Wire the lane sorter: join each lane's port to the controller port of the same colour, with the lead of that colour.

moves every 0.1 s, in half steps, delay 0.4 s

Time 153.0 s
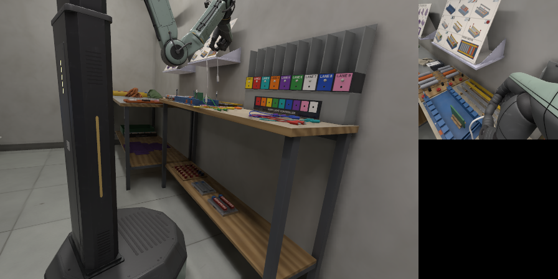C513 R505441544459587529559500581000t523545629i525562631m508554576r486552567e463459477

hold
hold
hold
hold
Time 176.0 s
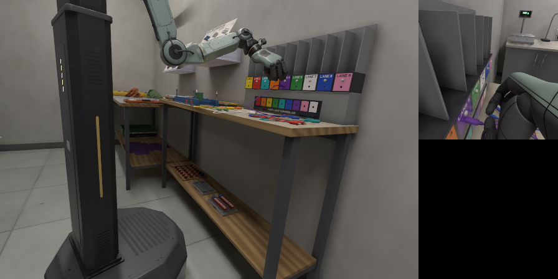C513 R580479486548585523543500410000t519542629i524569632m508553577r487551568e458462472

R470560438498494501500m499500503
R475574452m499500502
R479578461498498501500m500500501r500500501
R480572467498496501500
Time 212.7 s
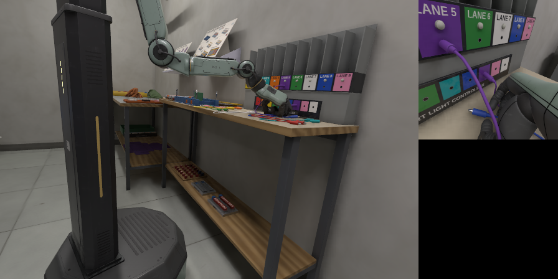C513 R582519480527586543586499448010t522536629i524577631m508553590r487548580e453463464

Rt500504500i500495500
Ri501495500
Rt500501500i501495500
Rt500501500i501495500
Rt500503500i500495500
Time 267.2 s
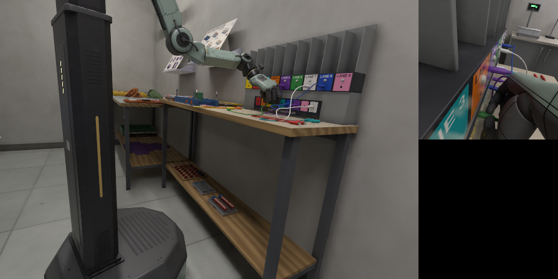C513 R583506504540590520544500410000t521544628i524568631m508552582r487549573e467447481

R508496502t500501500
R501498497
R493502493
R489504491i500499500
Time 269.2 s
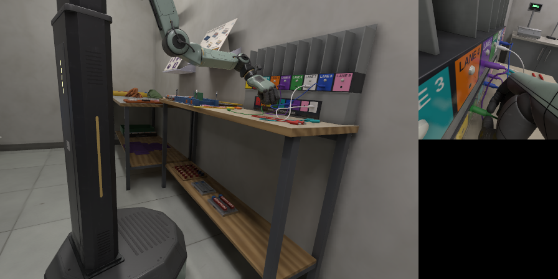C513 R579508502538590519546500411000t523543629i525568631m508552590r487549580e463449479

Rt503521487i505479487r500500496
Rt502516491i503484490m500500496
Rt502516491i503484490m500500496r500500497
Rt502518489i504482488m500500496r500500497
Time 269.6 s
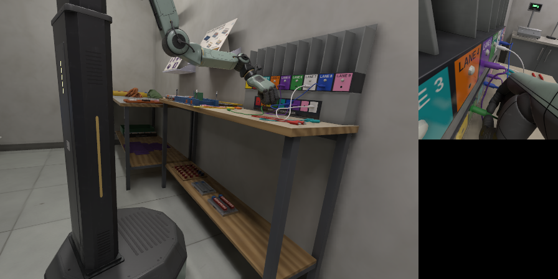C513 R579508502538590519546500411000t523546628i525566630m508552588r487549578e463449479

Rt503521487i504479486m500500496r500500497
R501498502t503523485i504477484m500500496r500501497
R502494503i505477484m500500496r500501497
R506490506m500500497r500501497
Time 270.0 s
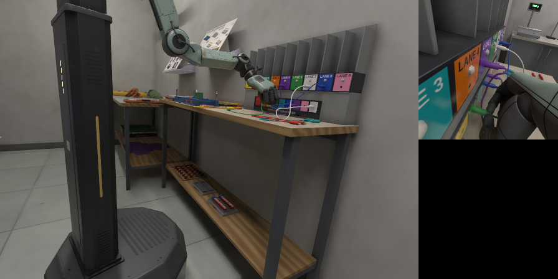C513 R579508502538590519546500411000t523546628i525565630m508552583r487549574e463449479

R512490511m500501497r500501497
R518490517
R525490519
R527488523m500501499r500501499
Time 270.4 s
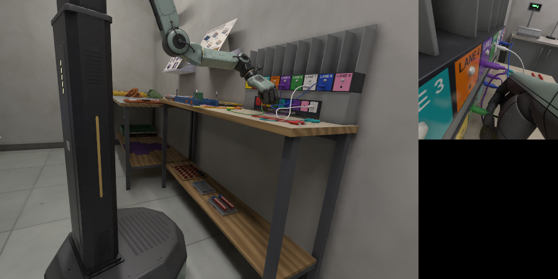C513 R579508502538591519546500411000t522547627i525565630m508553578r487550570e463449479

R527488523
hold
R526488524
hold
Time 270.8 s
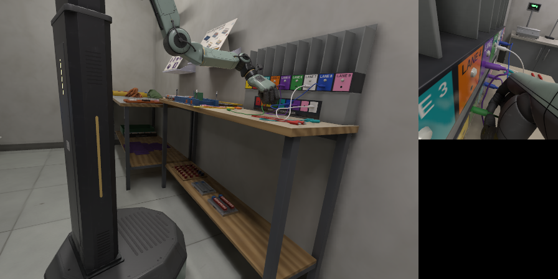C513 R580508502537591519545500411000t521547627i525566630m508554576r487551568e465448480

R521488520t505521487i505478485m500500501
R506484508501496497500t504512493i503487491m500499504r500499503
R485480496503494493500t502497500i500502498m500498509r500497508
R458474480505490489500t502489501i499510500m500500508r500498507
R434468467505488489500t501488501i499510500m500500509r500499507
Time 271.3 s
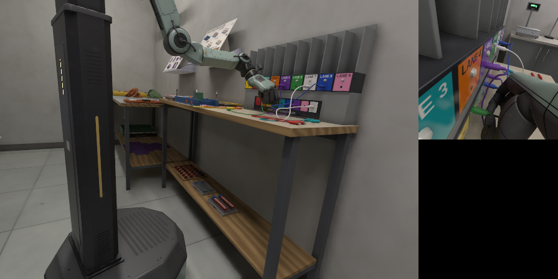C513 R580507502538591519545500410000t521548627i525566630m508554576r487551568e465448480

R433478465503478493500m499500506r500500506
R449488474502468499500t499497500
R459494479500466500500r500500502
R460494484500466500500
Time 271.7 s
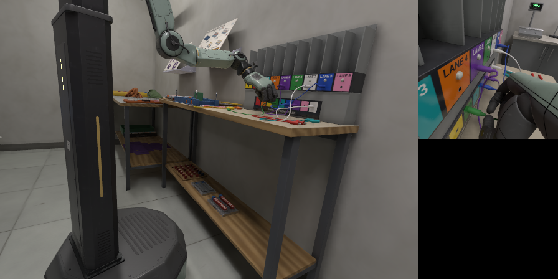C513 R572503499542587525550500414006t523539628i524574630m508553586r487549576e451453473

R456494489500464500500i500499500
R453496491500464500500
R454504492500466500500
R457512497502466499500
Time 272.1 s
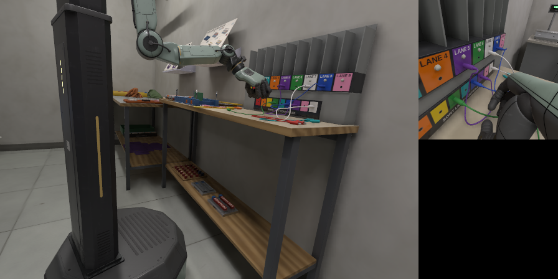C513 R561501494535587535570500429010t522536628i524577631m507553589r487549580e436456465

R460518501500464500500
R458520502500464500500
R456520503500464500500
R457520505500466500500
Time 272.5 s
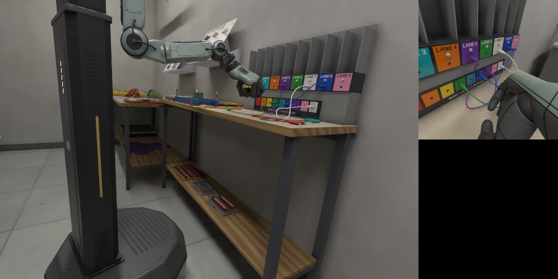C513 R550501493524587543587500451010t522536628i524577631m507553589r487549580e424456462

R457522505501466502500
R460522505501464502500
R460522505500466500500
R465518505500470500500
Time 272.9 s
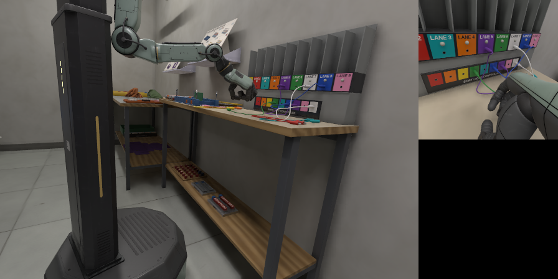C513 R540506494512587548597500476010t522536628i524577631m507553589r487549580e418455462

R478510503500482500500
hold
hold
R501500502
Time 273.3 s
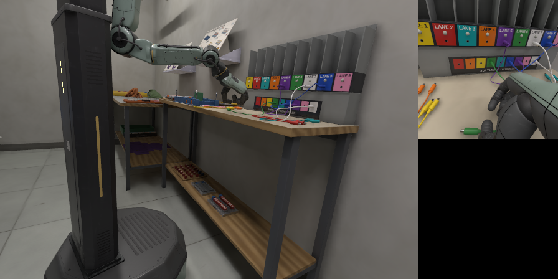C513 R531510496499587550600500501010t522536628i524577631m507553589r487549580e416455463

R497508514
R493516526
R493526526
R497532517
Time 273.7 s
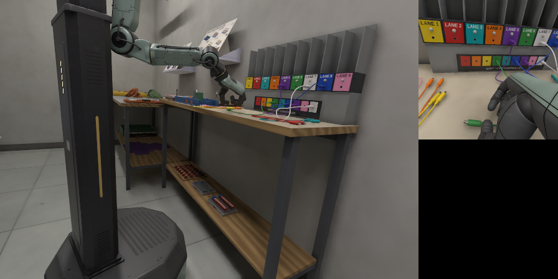C513 R530511496498587550600500504010t522536628i524577631m507553589r487549580e415455463

R499530506
R500524500
R500514500
Rt500500501
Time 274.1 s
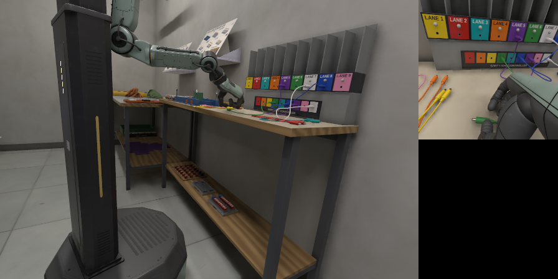C513 R529516501498587550600500504010t522536628i524577631m507553589r487549580e415455462

hold
Ri500501500
Rt500501501i500498500
R498504501t499505500i500495500
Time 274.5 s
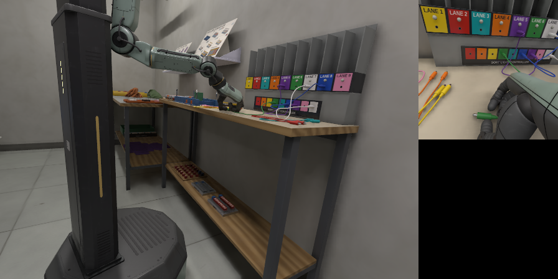C513 R529519501498587550600500504010t523536628i524576630m507553589r487549580e416455462

R498502501
Ri500495500
Ri501495500
Ri501495500
Rt500502501i501495500
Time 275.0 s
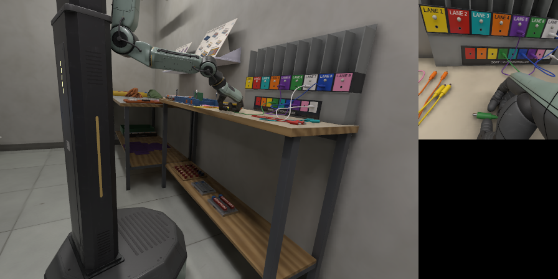C513 R529519501498587550600500504005t523539628i524573631m507553589r487549580e416455462

Rt500503501i500499500
Rt500501499i500498498r500500499
Rt500504498i500495497m501500497r500500496
Rt500506497i501492496m501500496
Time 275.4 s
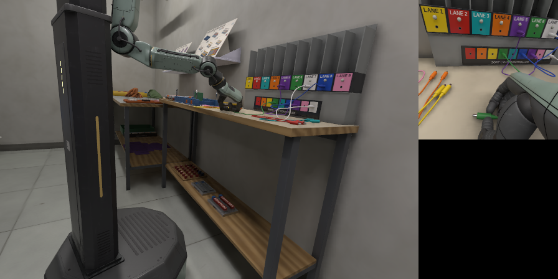C513 R529519501498587550600500504001t523540628i525568631m507553589r487549580e416455462

Rt500506497i501493497m500500496r500500496
R500498500t500508497i501493497m500500496r500500497
R503484501500502500500m500500496r500500497
R508466502500506500500t500506498i501496498m500500496r500500497
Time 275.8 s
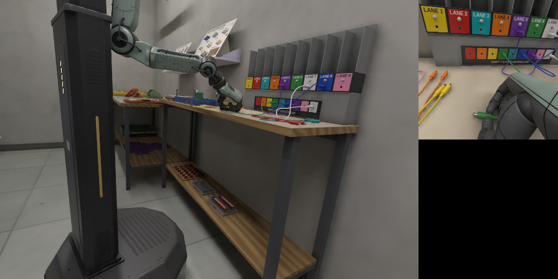C513 R529519501498587550600500504000t523541628i525566630m508553587r487549577e416455462

R520448501500516500500t500503499i500497499m500500496r500501497
R530438502502528499500m500500496r500501497
R536434503502532499500t500504498r500501497
R538434503500534500500t500505498i501495498m500501497
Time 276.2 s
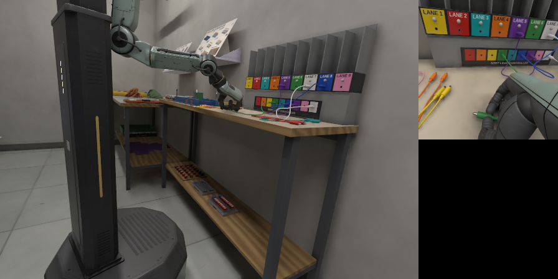C513 R530515501499587550600500501000t523542628i525566630m508553582r487549573e415455462

R540436499500534500500t500506497i501495497r500501498
R540442495502534499500t500507497i501494497
R543454481502534499500t501508496r500501499
R545466467500534500500i501493497
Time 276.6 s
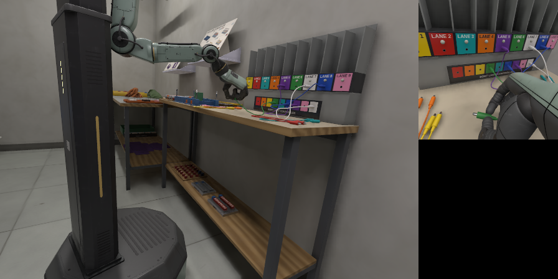C513 R538501501511587549598500478000t522541629i525566631m508553577r487550569e417455460

R546476454500534500500t501509496i502492496
R549484448500534500500
R550488445500534500500
R549488443500534500500i501492496
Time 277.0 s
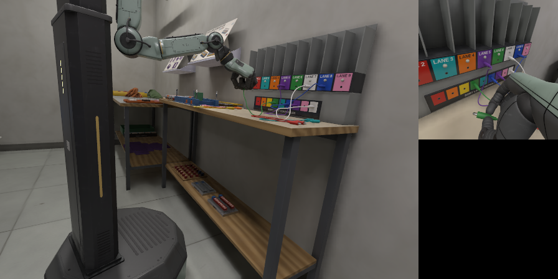C513 R548490497524586545588500453000t523542628i525566631m508554576r487551568e423456461

R549488443497534499500
R550486445497534499500
R551488451500536500500
R554492459500534500500
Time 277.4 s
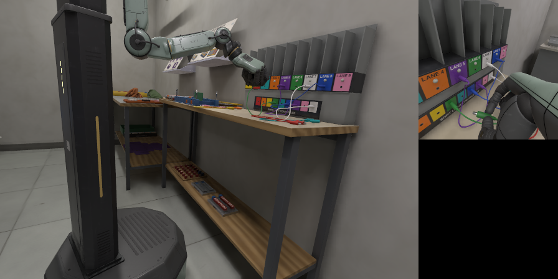C513 R559487484535586538573501432000t523542629i526566631m508554576r487551568e432456463

R559498477500522500500
R561504497498510501500
R553508510
R542506515
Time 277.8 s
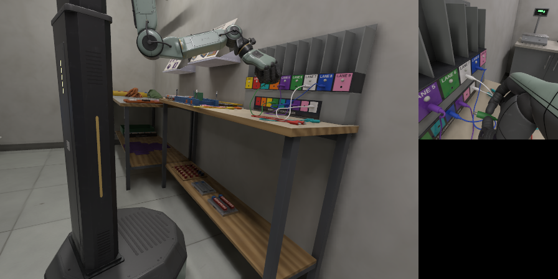C513 R571484473544586527553500415000t523542629i525566631m508554576r487551568e444455466

R522504512499500498500
Rt501508496i501493497
Rt500507496i500494497
Rt500504498i500496498
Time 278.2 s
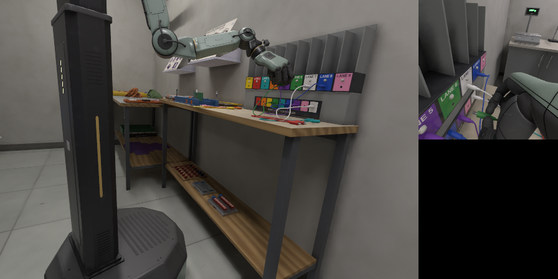C513 R583486473544586525549500413000t523542629i525566631m508554576r487551568e457452468

hold
R503500501500502500500m500500501r500500501
R516502506499508506500
R531502513495514511500
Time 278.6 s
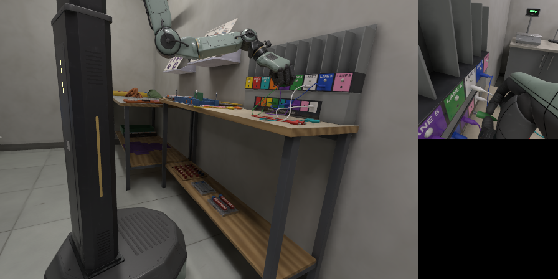C513 R584486474545586525549500413000t523542629i525566631m508554576r487551568e457452468

R534500515494512506500t501505498m500500501
R529500514t501506497
R518500512m500500499r500500499
R509498506t500505498
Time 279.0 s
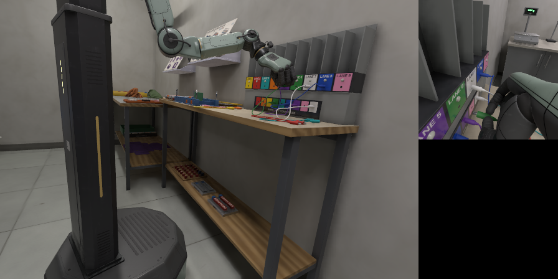C513 R588486475543588521543500410000t523542629i525566631m508554577r487551569e463450470

R508496504m500499500r499500500
R508498504m500500501r500500501
R507500503
hold
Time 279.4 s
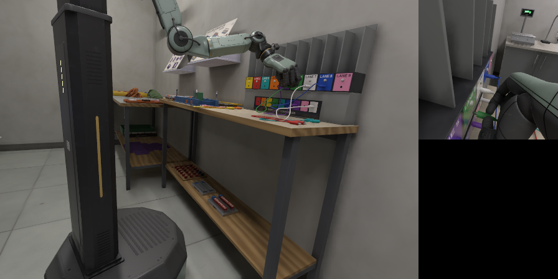C513 R592486478543588519542499409000t523542628i525566631m508554576r487551568e469448473

hold
Rt501506497i501495497
Rt501505498i501496498
Rt501507497i501494497m500500501
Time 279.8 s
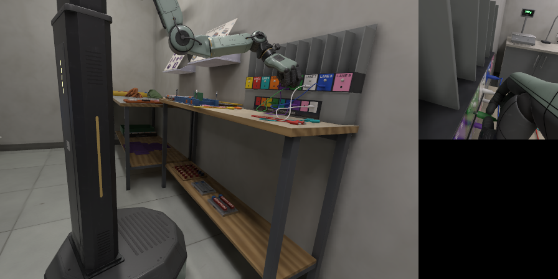C513 R593486478543588519542499409000t522542629i525566631m508554577r486551569e470447473

R499498503t502511495i502490495r500499501
Rt502516491i503485491
R502498503t503520489i504481488m500500499r500500499
R505498504t503522487i504479486
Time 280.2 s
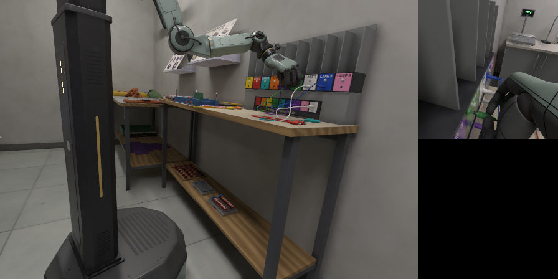C513 R593486478543588519542499409000t522542628i525566631m508554578r486551569e470447473

R509498506t504524485i505477483m500500498r500501498
R514498510t504525484i505476482
R518496512
R519496514
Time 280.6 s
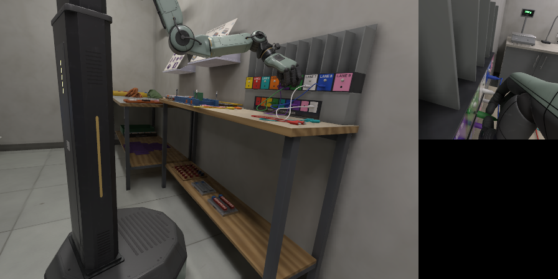C513 R593486479543588519542499409000t522543628i525567632m508554577r486551569e470447473

R520496515
R520496515t506523486i506475481
hold
hold
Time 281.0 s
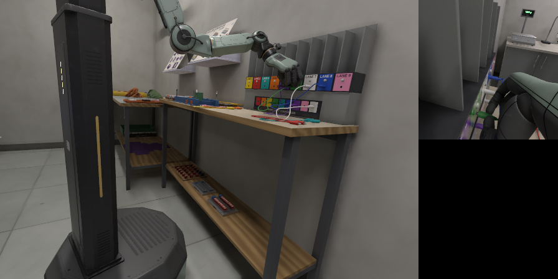C513 R595486479543589519541499409000t520544628i525567632m508554576r486551568e472446474

R496494501502498499500t504515492i504484490
R476488490502496499500t501503499i501497499
R450480476501490497500t499500500i500501500
R424472469502488496500t498499499
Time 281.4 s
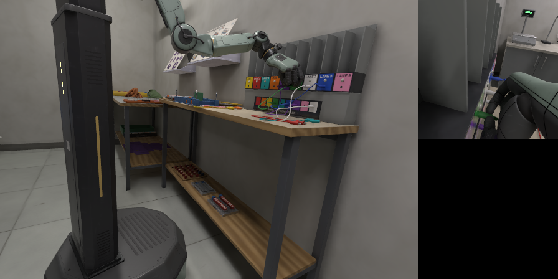C513 R596485480543589519541499409000t520544628i524567632m508554576r486551567e473446474

R413478486504494495500t499497500i500503500m500500501r500499501
R416496511t501494500i499506499m500499506r500498506
R419510530500504500500t502492501i499508499m500498509r500497508
R418516543498508501500t502493501i499507499m500499509r500498508
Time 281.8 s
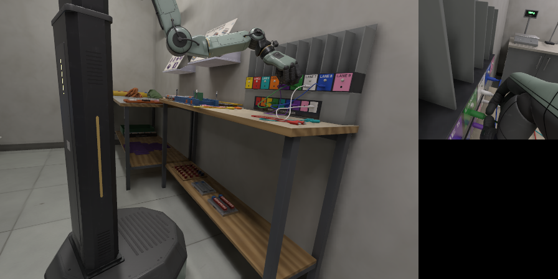C513 R587481476543587523547500412000t520544628i524567632m508554576r486551567e461451470

R414520548498508501500t501497500m500500507r500499506
R413522549501508502500
R418526553501508502500r500500502
R427530559501508502500m500500501
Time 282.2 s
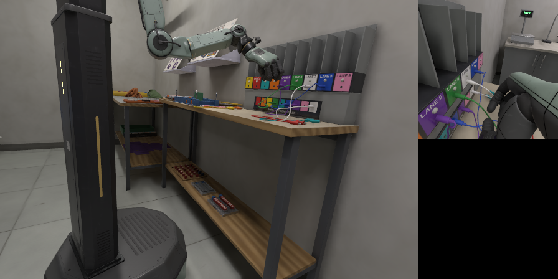C513 R568482482545587522545499410008t522536629i523575631m508552585r487548575e445455468

R432534563501508502500
R431536566501508502500r500500501
R428536565501506502500
R430536564500506500500
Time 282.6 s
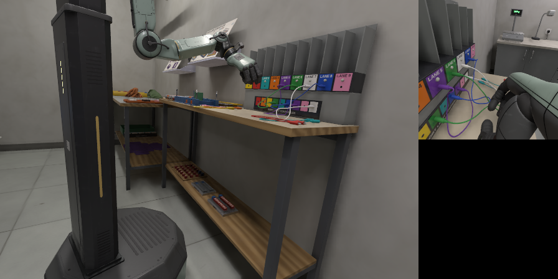C513 R550487493546586519539500408010t522536628i523577631m508552589r487548579e435456466

R432538563501508502500
R434538564499508503500
R438542561499506503500
R446546556501506502500
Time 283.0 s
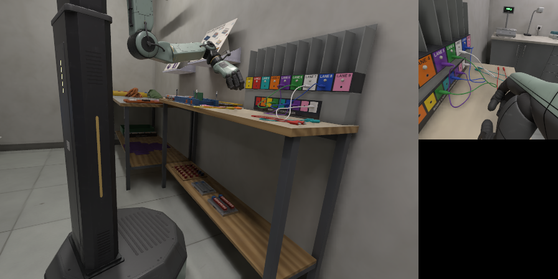C513 R534494507548586516533499406010t522536628i523577631m508552589r487548580e432456466

R457544543501504502500
R468534531501504502500
R484520516
hold
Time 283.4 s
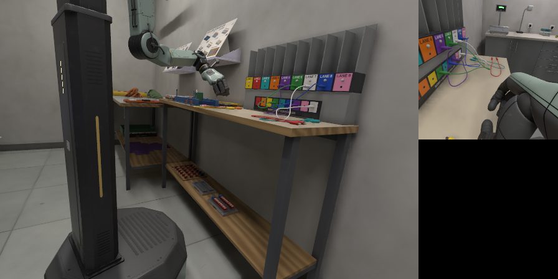C513 R521504520549586513528499404010t522536628i523577631m508552589r487548580e434456469

R500500500
hold
R501502502t500501501i500498500
R512510507500504500500t500504501i500496500
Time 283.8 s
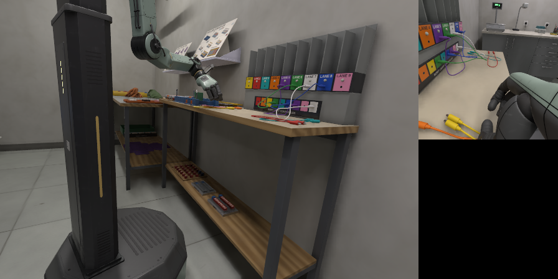C513 R517508525549586513526499403010t522536628i523577631m508552589r487548580e435456472

R523516513500510500500t501506498i501494497m500500499r500500499
R529520519500512500500t500500499i500498500m500500501r500501500
R531524520500512500500t500501500
R527528515501510502500t500505498i501493497m500500499r500500498
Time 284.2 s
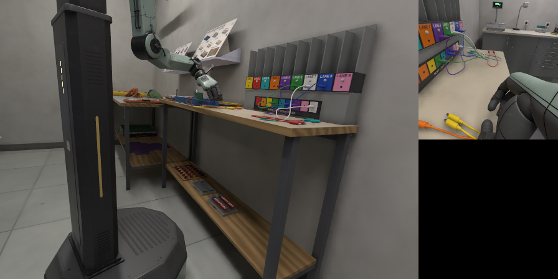C513 R518509525549586512525500403008t522537629i523575631m508552589r487548580e435455473

R521528510501508502500t500499501i500499500m500501500r500499500
R512526507t500499500
R504522502t500498502i499504502r500500501
R502512499
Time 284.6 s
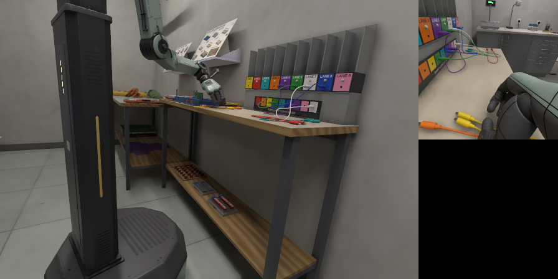C513 R524515529550587508516500401002t522541628i524571630m508552589r487549579e442453483

hold
R502506499
Rt499499502
Rt499501502i500498500
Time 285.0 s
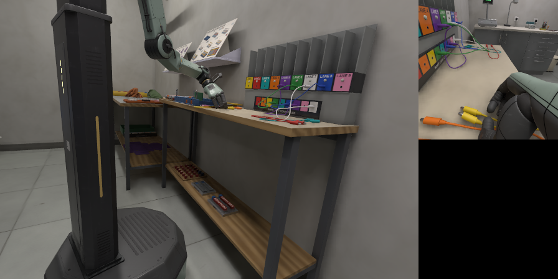C513 R526519530550587507514500401003t523541627i524572631m508553589r487548580e444452485

Rt499504501i500495500
Ri501495500
R502508496t500498501i501495500
Rt499497501i500495500
